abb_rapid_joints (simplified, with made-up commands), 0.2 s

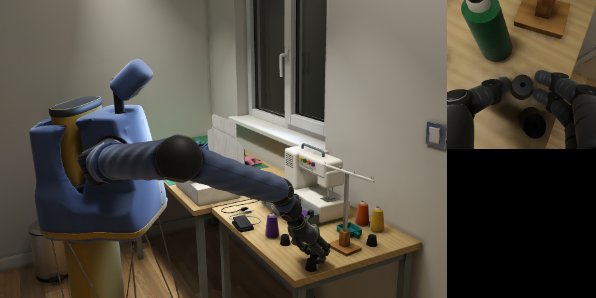R joints 113 43 -130 110 -28 3 -172, 813 -124 36, 29 47 -83, 85 -52 0, 33, tips 0 -27 177, 15 28 178, -15 28 178. Torso joints 545. Camera 835 -1646 858, -21 94 -27, 98 21 -4
MoveAbsJ [112.7,42.7,-130.4,110.4,-28.1,3.1,-172.1], v10, fine, tool0;
g_MoveTo 32.8;
Set_thumb [0.0,-27.0,176.8];
Set_index [15.2,28.3,177.9];
Set_middle [-15.2,28.3,177.9];
Set_torso [544.6];

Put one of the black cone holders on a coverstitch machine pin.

MoveAbsJ [112.5,42.5,-130.6,110.3,-27.8,2.8,-172.1], v30, fine, tool0;
g_MoveTo 23.3;
Set_thumb [0.0,-21.0,176.8];
Set_index [15.2,23.3,177.9];
Set_middle [-15.2,23.3,177.9];
